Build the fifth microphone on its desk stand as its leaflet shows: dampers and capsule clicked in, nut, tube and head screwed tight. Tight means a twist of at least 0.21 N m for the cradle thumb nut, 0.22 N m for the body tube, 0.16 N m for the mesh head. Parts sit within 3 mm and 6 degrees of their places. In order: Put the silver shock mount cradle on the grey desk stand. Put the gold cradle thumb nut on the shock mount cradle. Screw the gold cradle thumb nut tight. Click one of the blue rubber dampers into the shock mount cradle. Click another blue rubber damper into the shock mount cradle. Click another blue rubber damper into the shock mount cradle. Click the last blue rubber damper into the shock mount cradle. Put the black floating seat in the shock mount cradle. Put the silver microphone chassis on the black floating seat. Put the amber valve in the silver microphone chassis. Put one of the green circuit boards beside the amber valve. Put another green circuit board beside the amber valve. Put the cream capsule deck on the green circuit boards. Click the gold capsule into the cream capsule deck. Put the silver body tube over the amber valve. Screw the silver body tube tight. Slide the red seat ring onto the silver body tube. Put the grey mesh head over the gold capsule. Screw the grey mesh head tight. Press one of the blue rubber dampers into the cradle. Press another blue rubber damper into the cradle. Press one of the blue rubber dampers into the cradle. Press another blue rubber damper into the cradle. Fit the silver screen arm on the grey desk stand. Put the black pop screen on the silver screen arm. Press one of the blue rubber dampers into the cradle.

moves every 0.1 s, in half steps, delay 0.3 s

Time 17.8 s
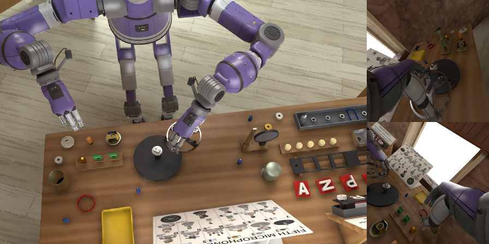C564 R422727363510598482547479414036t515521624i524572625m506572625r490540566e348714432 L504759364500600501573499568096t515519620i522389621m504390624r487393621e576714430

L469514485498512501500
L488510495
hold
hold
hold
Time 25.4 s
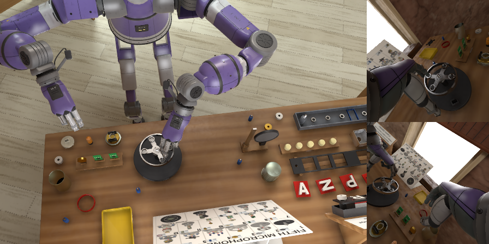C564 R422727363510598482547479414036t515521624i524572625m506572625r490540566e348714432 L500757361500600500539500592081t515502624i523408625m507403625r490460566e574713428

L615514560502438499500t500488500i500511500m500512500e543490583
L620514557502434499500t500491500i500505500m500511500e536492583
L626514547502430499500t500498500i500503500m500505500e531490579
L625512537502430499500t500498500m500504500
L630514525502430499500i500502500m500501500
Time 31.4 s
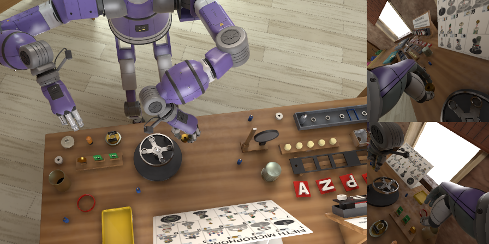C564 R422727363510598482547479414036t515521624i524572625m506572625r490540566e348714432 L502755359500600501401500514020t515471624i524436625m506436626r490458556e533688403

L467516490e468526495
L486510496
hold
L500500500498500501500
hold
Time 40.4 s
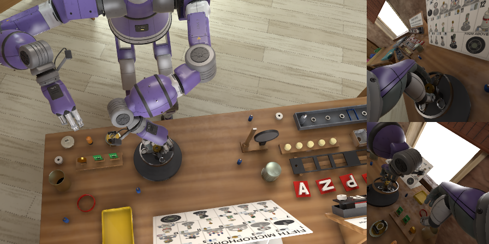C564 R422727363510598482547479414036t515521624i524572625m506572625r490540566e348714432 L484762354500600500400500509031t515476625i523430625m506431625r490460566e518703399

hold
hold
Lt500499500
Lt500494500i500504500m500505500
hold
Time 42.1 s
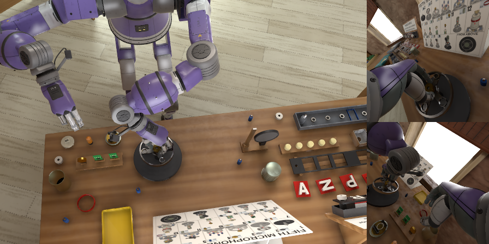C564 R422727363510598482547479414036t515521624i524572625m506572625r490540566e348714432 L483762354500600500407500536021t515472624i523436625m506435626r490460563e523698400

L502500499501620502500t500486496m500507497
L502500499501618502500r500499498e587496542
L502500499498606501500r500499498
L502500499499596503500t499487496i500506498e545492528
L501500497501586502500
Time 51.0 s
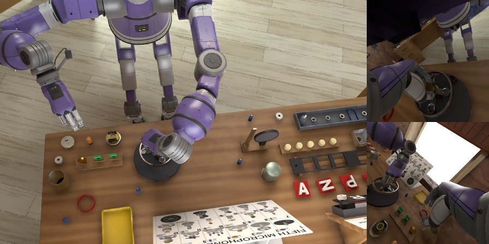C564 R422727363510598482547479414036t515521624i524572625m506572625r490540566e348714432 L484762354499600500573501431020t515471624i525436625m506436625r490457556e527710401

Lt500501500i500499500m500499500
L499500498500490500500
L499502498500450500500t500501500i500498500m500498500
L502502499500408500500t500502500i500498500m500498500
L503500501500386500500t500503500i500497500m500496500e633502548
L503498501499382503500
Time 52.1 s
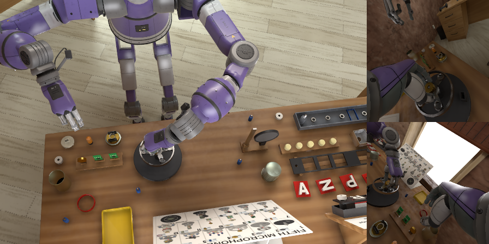C564 R422727363510598482547479414036t515521624i524572625m506572625r490540566e348714432 L484763354501600500598499518030t515476625i525431625m506431625r490457556e555709411

L499502503501422502500r500500504
L500498500500416500500
L499500498500410500500
L498498496498400501500r500500501e455502472
L499500498500390500500
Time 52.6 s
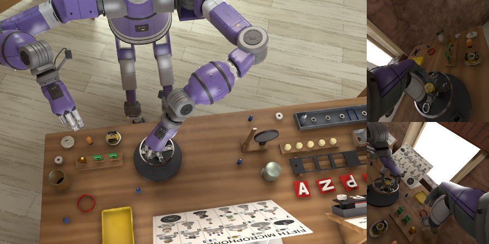C564 R422727363510598482547479414036t515521624i524572625m506572625r490540566e348714432 L484762354500600500562500579031t515476625i524431625m506430625r490460564e560697414

L500500500500382500500e415504457
L500500500499378498500
L500500500501378497500e392514461
L498502501502380499500
L498500501502380499500e397518479
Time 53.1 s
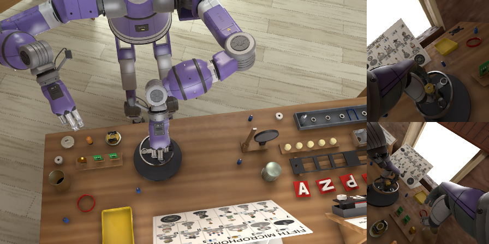C564 R422727363510598482547479414036t515521624i524572625m506572625r490540566e348714432 L484762354499600500466500594031t515476625i524431625m506430625r490460566e543699404

L499500503504378498500
L499500503504402498500
L498504505502450499500
hold
hold
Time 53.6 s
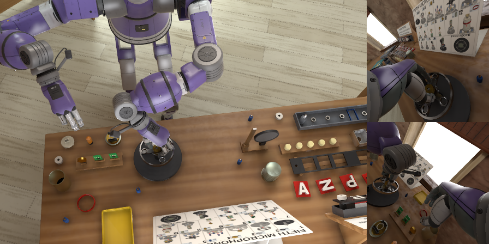C564 R422727363510598482547479414036t515521624i524572625m506572625r490540566e348714432 L484762353499600499403499526031t515476625i524431625m506430625r490460566e522703400

L500500500
hold
hold
hold
Lt500494500i500504500m500505500
hold
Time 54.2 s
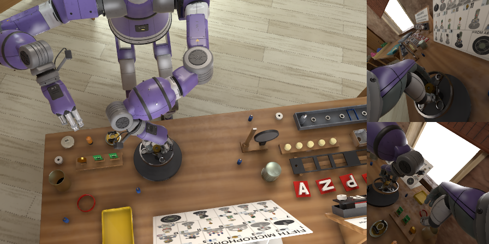C564 R422727363510598482547479414036t515521624i524572625m506572625r490540566e348714432 L484762354500600500400500504031t515476625i524431625m506430625r490460566e517705399

Lt500494500i500505500m500505500
L500498500500502500500t500500499i500505500m500506500
Li500505500m500501499
Lt501492498i499501499m500503498
Lt501485497i499502499m500504498r500500497
L497500499500508500500t501483496i499504498m500505498e502484499
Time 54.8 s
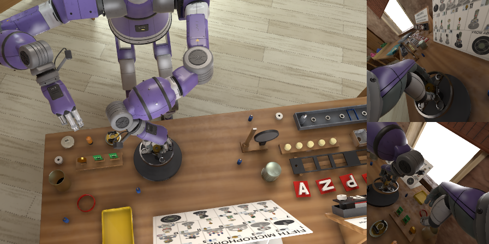C564 R422727363510598482547479414036t515521624i524572625m506572625r490540566e348714432 L484762354500600500400500505024t515475625i524436626m506436626r490460566e518705399

L499498498500548500500t501488497r500500497e528460501
L501500497500592500500r500500497
L502500499500614500500m500507498r500500497
L502500499500622500500t501487497r500500497
L502500499500620500500t500485496i499505499m500507498r500499497
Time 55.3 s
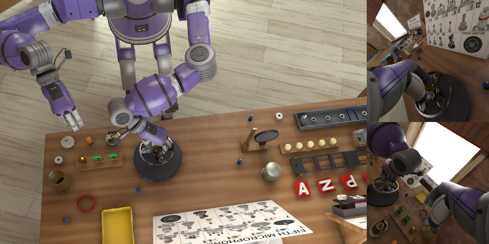C564 R422727363510598482547479414036t515521624i524572625m506572625r490540566e348714432 L483762354500600500407500536021t515471624i524436625m506435625r490460562e523700400

L502500499500618500500t500484496e598484533
L502500499501620502500r500499497
L502500499501620502500r500499498e590490544
L501500497499608503500i499506498
L501500497499598503500
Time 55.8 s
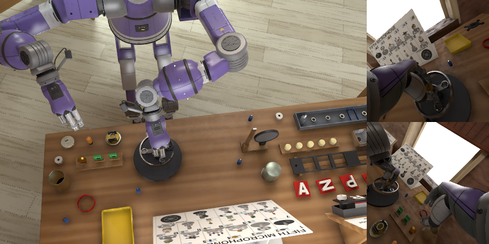C564 R422727363510598482547479414036t515521624i524572625m506572625r490540566e348714432 L484762354501600501476500597021t516472624i524436625m506436625r490459558e543696405

L502500499501590502500t499485496r500499499
L501500497498582501500
L501500497499574503500
L500500496501572502500
L498500496500580500500e488576491
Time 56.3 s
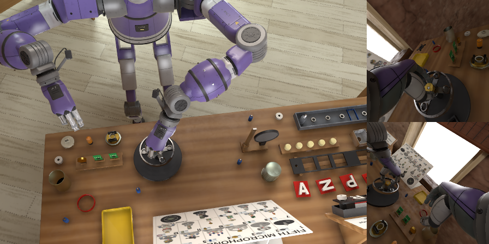C564 R422727363510598482547479414036t515521624i524572625m506572625r490540566e348714432 L484762354501600501561499579020t516471625i524436625m507436626r490457556e558695413

L499500498500586500500
L501500497501594502500
L501500497503604501500t497485495
L499500498503614501500
L499502498500620500500
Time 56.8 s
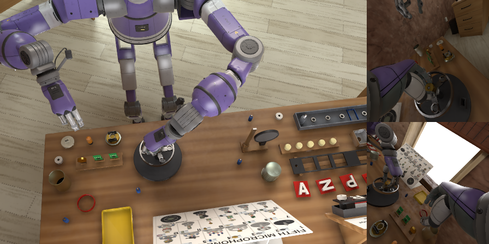C564 R422727363510598482547479414036t515521624i524572625m506572625r490540566e348714432 L484762354501600500599499511020t517471625i524435625m507436625r490457556e554709410

L497500499500602500500
L498498501502558499500t497487496i499508498m499508497
L498498501502522499500
hold
hold
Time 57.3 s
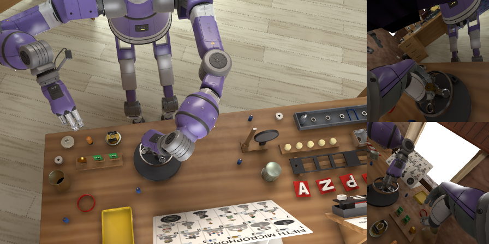C564 R422727363510598482547479414036t515521624i524572625m506572625r490540566e348714432 L484762354499600499575500434020t516471624i524435625m507436626r490457556e531711402

Lt499492498i499504499m500504498
Lt500499500i500501500m500501500
L500500500500498500500t500501500i500499500m500499500
L500500500500490500500t500501500i500498500m500498500
L500502500500454500500t500501500i500498500m500498500e566500512
L500502500500412500500t500502500i500497500m500497500
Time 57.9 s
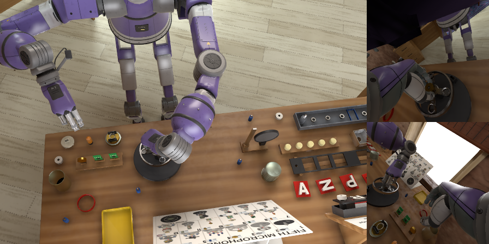C564 R422727363510598482547479414036t515521624i524572625m506572625r490540566e348714432 L484762354500600500573500431022t515472625i524435625m506435626r490457556e527710401

L503500501500388500500t500503500m500497500
L503498501501382502500e615492549
L498498501499390503500m500498500r500501504
L499500503499404503500r500503506e564456534
L499500503499414503500r500503507
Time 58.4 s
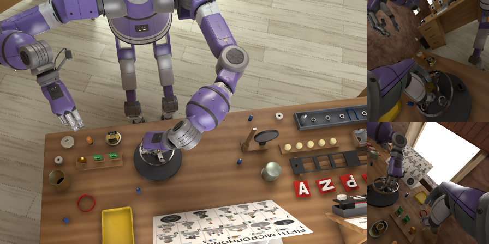C564 R422727363510598482547479414036t515521624i524572625m506572625r490540566e348714432 L484763354501600499599499486029t515475625i524431625m506431626r490457556e545711406

L501500502499418503500r500501506
L498500501499422503500r500500504e511476508
L500500500499422503500
L500500500501414502500r500500501
L499498498500408500500r500500501
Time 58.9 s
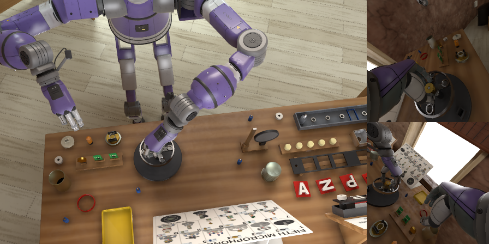C564 R422727363510598482547479414036t515521624i524572625m506572625r490540566e348714432 L484763354501600500578500563031t515476625i524431625m506430626r490460564e560701414

L499498498500400500500
L499500498500388500500
L499502498499380498500e412510455
L499500498499378498500
L500500500501378497500e396516463
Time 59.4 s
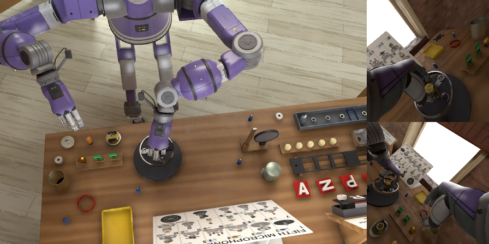C564 R422727363510598482547479414036t515521624i524572625m506572625r490540566e348714432 L484762354500600500509500600031t515476625i524431625m506430626r490460566e556701411

L499500503502378499500e392512470
L499502503504378498500e386490475
L498502501502378499500e394492485
L498498501501402497500
L497500504502450499500
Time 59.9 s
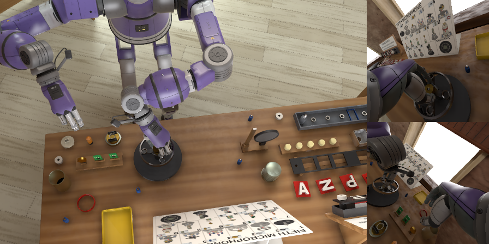C564 R422727363510598482547479414036t515521624i524572625m506572625r490540566e348714432 L484762354499600500417499556031t515476625i524431625m506430626r490460566e533704401

L501500502
L501500502
hold
hold
hold
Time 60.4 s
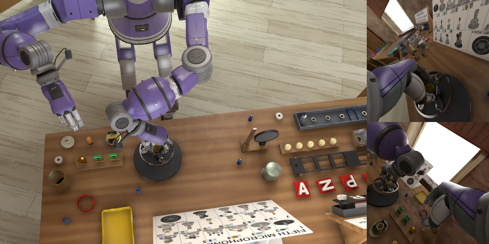C564 R422727363510598482547479414036t515521624i524572625m506572625r490540566e348714432 L484762354500600500400500504031t515476625i524431625m506430626r490460566e517704399

hold
Lt500494500i499505500m501506500
hold
Lt500494500i500505500m500506500
Lt500500499i500505500
Lt500495498i500502499m500503498
Lt501489497i499504498m500505497r500500498
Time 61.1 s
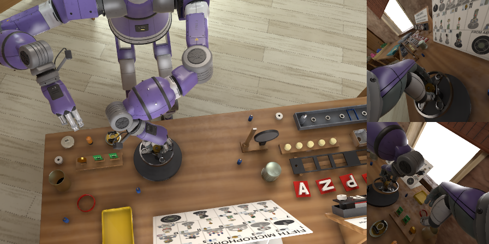C564 R422727363510598482547479414036t515521624i524572625m506572625r490540566e348714432 L484762354500600500400500505023t515473625i524435626m506435626r490460566e517704399

L498500501500502500500t501483496i499505498m500507497r500500497
L498500501500510500500e507488501
L500500500500548500500i499506498r500500497e533464502
L502500499500590500500t500487496i499507498m499508497r500500497
L502500499500614500500
L502500499500618500500m500508497r500500497
L502500499500618500500
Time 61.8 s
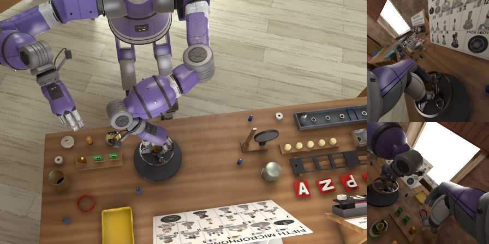C564 R422727363510598482547479414036t515521624i524572625m506572625r490540566e348714432 L483763354500600500404500527021t516471624i524436625m506435625r490460562e523699400

L502500499500620500500t500486496i499505499r500499497e601482534
L502500499500620500500
L502500499500616500500e587492542
L502500499499608503500r500499499
L502500499499596503500e548496529
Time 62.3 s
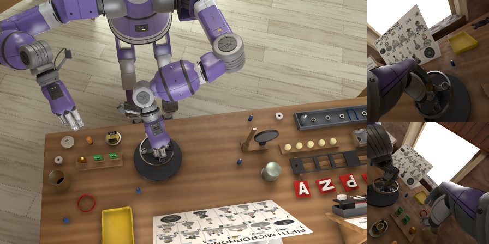C564 R422727363510598482547479414036t515521624i524572625m506572625r490540566e348714432 L483763354501600500467500594021t516472624i524437625m506436625r490460558e543695405

L502500499501588502500
L501500497501580502500t499486496r500499499
L501500497499572503500
L501500497499572503500
L500500496500576500500e494578494
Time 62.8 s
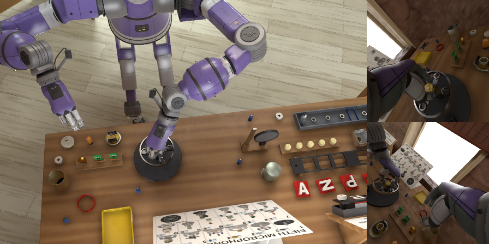C564 R422727363510598482547479414036t515521624i524572625m506572625r490540566e348714432 L484763354501600500555499583021t516471624i524436625m506435625r490458557e558693413

L498500496500584500500e477602487
L501500497500590500500e454586478
L501500497500606500500
L499500498502616499500
L499502498502618499500e369490448
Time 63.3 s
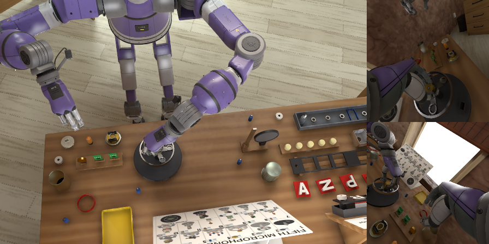C564 R422727363510598482547479414036t515521624i524572625m506572625r490540566e348714432 L484763354500600499597500523021t516472624i524436625m506436625r490457556e555711411

L498500501502608499500
L498498501500564500500t498487497i499507498m500506498
hold
L500500500501504497500
hold
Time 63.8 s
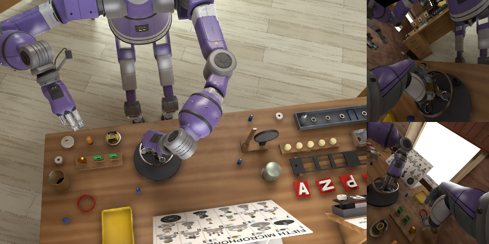C564 R422727363510598482547479414036t515521624i524572625m506572625r490540566e348714432 L484763354499600500580501440020t516471624i524436625m506436625r490457556e532711402

hold
Lt499491498i499504499m500504499
Lt500498500i500501500m500501500
L500500500500498500500t500501500i500499500m500499500
L500500500500490500500t500501500i500499500m500498500
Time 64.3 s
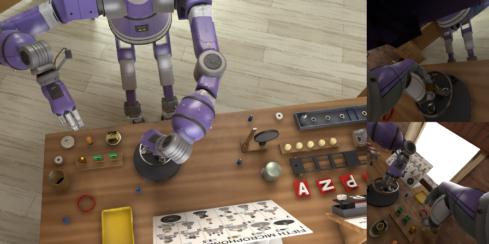C564 R422727363510598482547479414036t515521624i524572625m506572625r490540566e348714432 L484763354500600500573500432021t516472625i524436625m506436626r490457556e527711401

L500502500500452500500t500502500i500498500m500498500e568504515
L502502499500408500500t500502500i500497500m500497500
L503500501500384500500t500503500i500496500m500497500
L501498502501380502500m500497500r500501502e619492551
L499498503499390503500t500501500r500501505e593470545
L498498501499404503500t499500500r500501505e565456535
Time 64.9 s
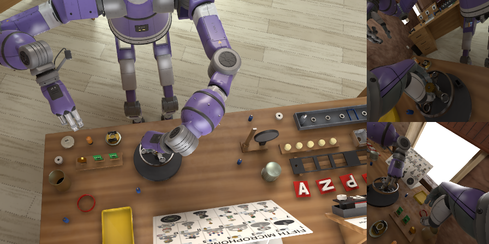C564 R422727363510598482547479414036t515521624i524572625m506572625r490540566e348714432 L484763354501600500595499468027t516475625i524432625m506433626r490457556e539712404

L500500500499414503500r500501506
L500500500499418503500r500501505
L499500503499422503500r500501504e515480510
L498498501501420502500
L500500500500414500500
